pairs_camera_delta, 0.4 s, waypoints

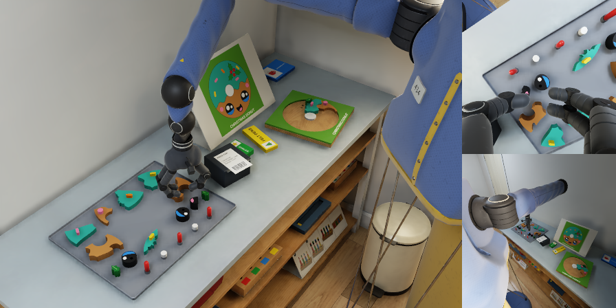R -144 114 1717, -3 78 62, -94 18 -27, 29, tips 0 -27 159, 15 25 160, -15 25 160. Camera 1276, 1 -78 -63

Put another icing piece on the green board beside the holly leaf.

position x=-83 y=+89 z=-75 rotation rx=-0.3 ry=+16.7 rz=+14.2 grip=-1 thumb thumb_x=+0 thumb_y=+0 thumb_z=+0 index index_x=+0 index_y=+1 index_z=+0 middle middle_x=+0 middle_y=+0 middle_z=+0
